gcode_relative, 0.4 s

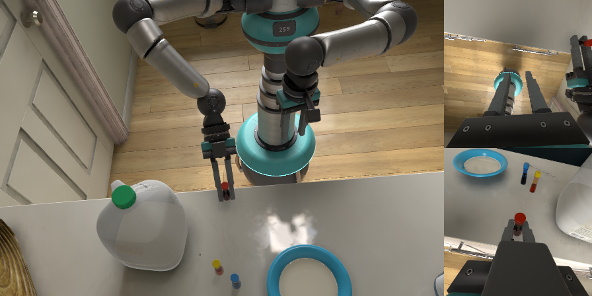R 550 -198 44, 80 7 -60, 11 -99 4, 17. L 451 -29 144, 5 -3 -100, 24 -97 4, 31. Camera 934 -143 853, -54 -6 -84, 4 99 -10

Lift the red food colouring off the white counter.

T1 G91 G1 X-6.1 Y16.7 Z43.4 A-4.9 B-3.2 C11.5 S10.7
T2 G91 G1 X31.6 Y-39.7 Z22.4 A-0.9 B-5.7 C-13.3 S31.3
